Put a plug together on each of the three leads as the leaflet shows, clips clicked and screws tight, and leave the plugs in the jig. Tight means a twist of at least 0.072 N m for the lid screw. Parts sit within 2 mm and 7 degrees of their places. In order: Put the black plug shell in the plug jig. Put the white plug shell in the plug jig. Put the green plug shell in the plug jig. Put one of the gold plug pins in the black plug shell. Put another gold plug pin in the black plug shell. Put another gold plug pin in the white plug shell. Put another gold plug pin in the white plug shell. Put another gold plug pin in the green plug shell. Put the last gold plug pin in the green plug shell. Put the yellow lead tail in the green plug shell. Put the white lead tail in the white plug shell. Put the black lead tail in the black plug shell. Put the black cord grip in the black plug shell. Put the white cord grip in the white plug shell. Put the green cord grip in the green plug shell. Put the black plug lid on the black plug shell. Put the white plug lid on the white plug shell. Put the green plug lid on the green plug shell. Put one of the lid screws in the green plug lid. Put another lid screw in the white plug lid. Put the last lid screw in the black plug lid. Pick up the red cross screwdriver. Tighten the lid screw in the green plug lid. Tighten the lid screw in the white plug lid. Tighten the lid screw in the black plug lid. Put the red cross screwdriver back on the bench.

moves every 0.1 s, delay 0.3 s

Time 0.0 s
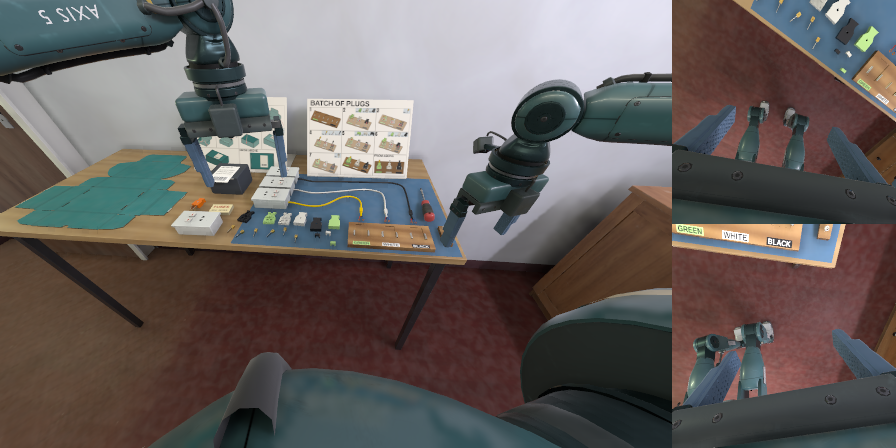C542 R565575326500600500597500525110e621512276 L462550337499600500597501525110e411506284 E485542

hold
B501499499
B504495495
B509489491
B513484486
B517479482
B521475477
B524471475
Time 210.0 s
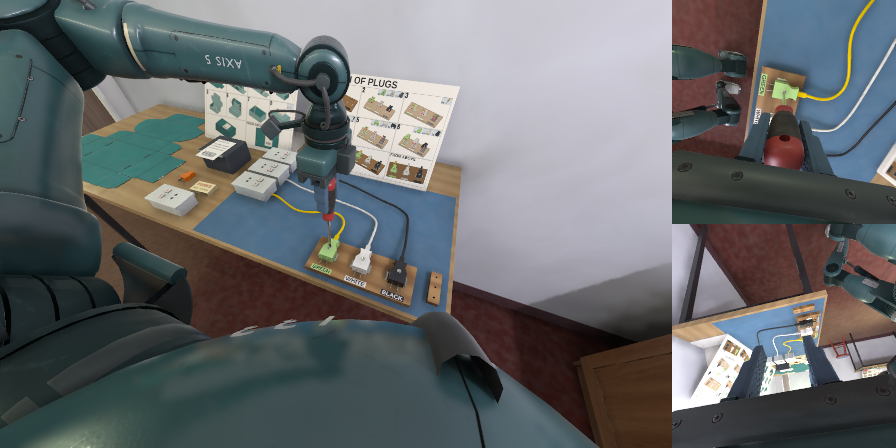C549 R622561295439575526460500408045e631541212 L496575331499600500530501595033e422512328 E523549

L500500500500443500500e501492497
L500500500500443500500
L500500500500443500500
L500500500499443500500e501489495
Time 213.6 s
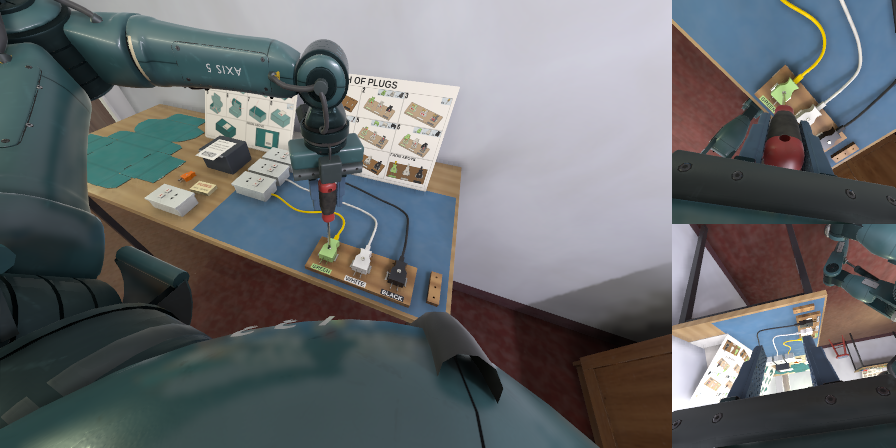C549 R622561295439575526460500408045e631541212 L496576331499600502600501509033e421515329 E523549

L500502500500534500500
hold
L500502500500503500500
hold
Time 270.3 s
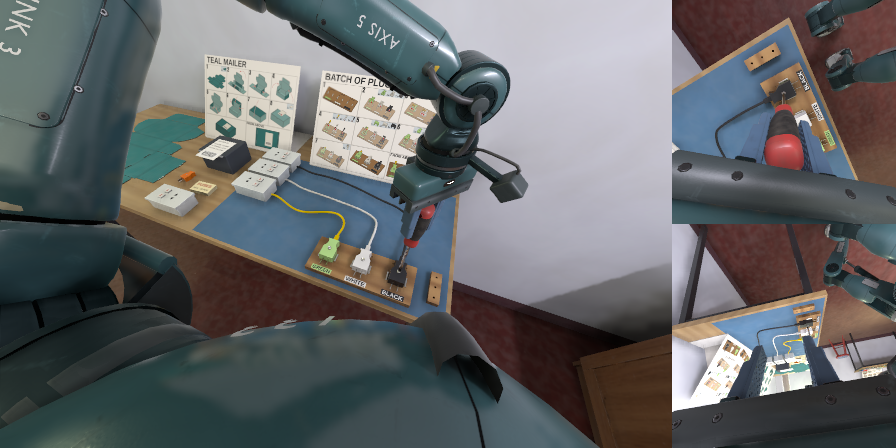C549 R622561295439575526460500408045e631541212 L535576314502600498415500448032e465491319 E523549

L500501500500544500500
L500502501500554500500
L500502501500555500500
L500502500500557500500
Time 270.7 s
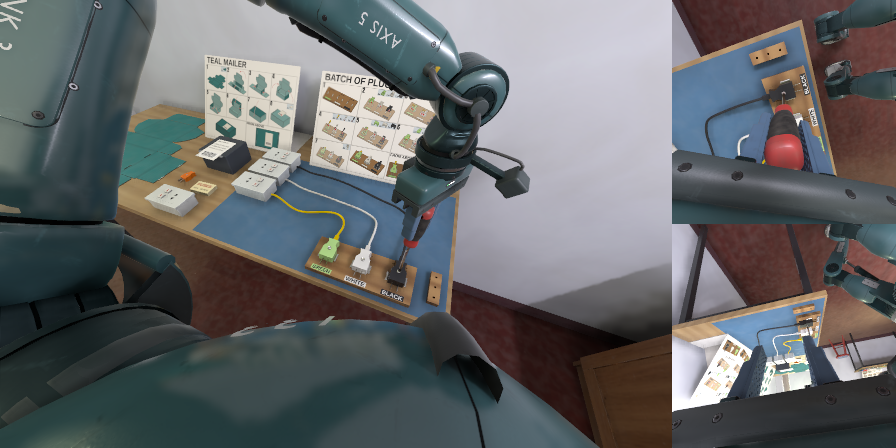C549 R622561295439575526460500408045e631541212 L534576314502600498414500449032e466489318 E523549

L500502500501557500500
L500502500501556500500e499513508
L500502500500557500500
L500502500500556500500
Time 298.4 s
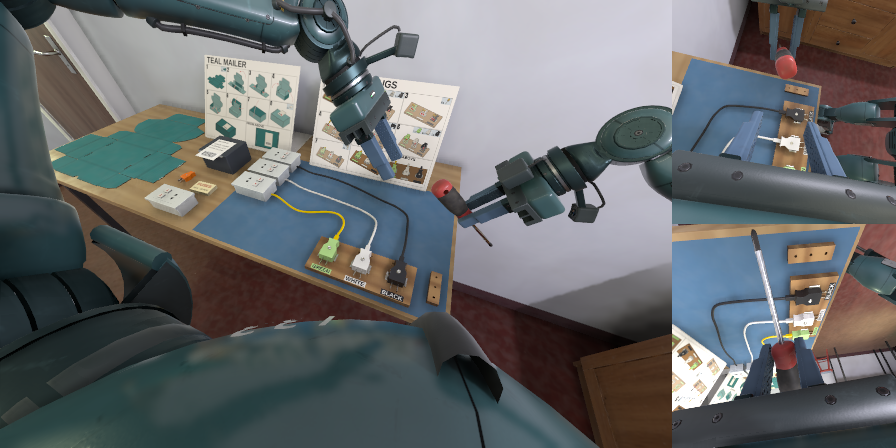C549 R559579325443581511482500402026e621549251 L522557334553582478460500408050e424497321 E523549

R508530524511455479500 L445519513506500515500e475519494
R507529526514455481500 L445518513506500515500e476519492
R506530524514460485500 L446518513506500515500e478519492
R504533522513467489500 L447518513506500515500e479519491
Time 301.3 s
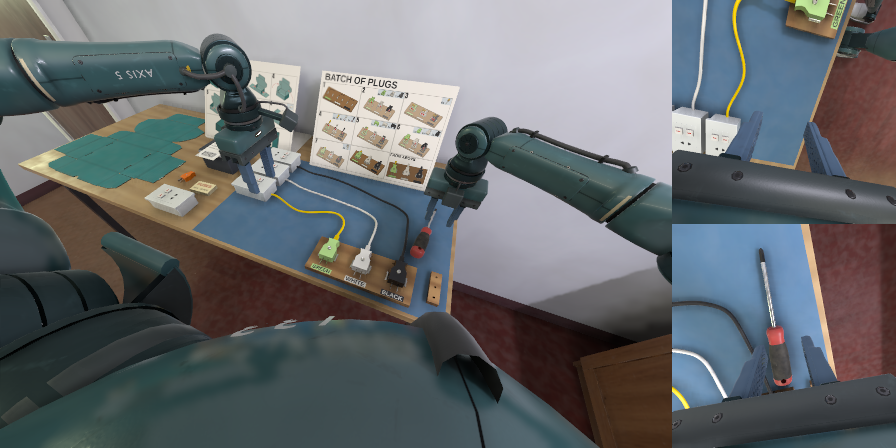C549 R564602345500600500589500454042e597546278 L460577350500600500460500408050e395520313 E523549

R500497500
hold
hold
hold
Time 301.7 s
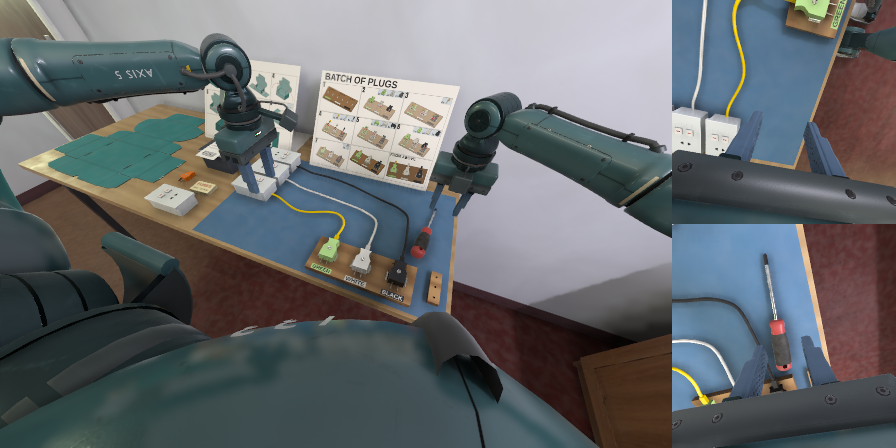C549 R564594345500600500589500454042e598541278 L460577350500600500460500408050e395520313 E523549

hold
hold
hold
hold
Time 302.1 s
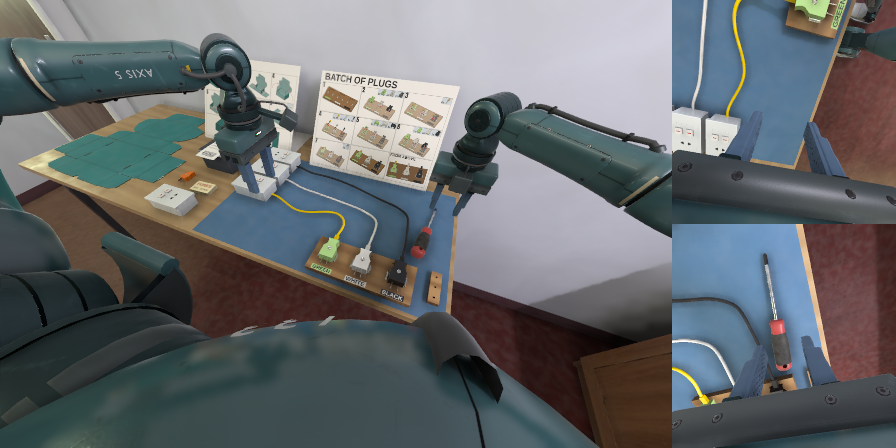C549 R564594345500600500589500454042e598541278 L460577350500600500460500408050e395520313 E523549

hold
hold
hold
hold
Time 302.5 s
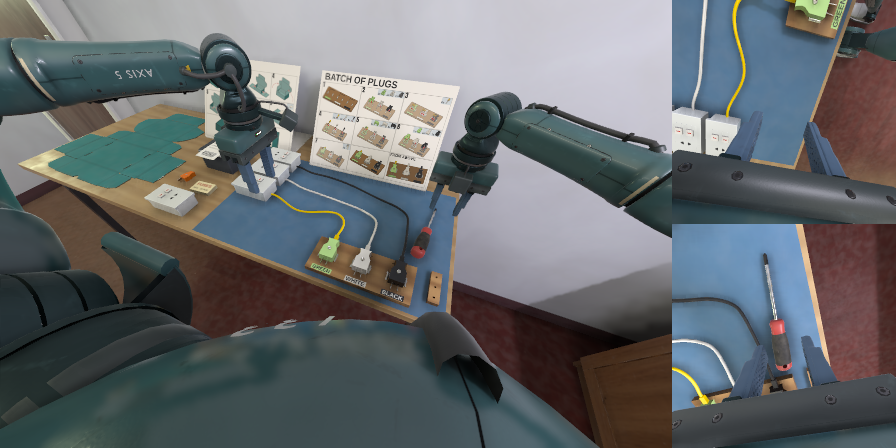C549 R564594345500600500589500454042e598541278 L460577350500600500460500408050e395520313 E523549

done
